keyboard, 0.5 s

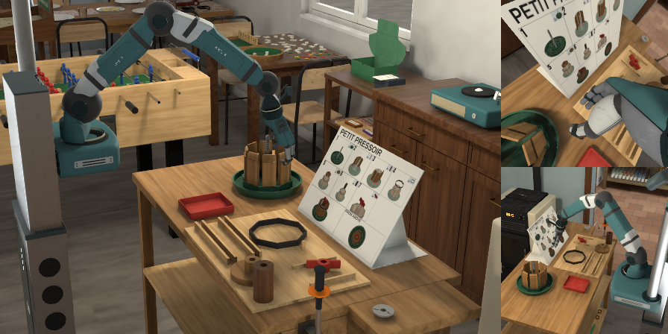R 95 821 2199, -10 83 54, 50 51 -70, 45, tips 15 18 124, 21 78 125, 4 77 125. Base. Camera 1882, 0 37 93, 100 0 0

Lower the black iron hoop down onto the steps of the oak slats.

> d33 f4 s130 k11 q17 l12 x22 thumb 0 6 0 index 0 -8 0 middle 0 -8 0
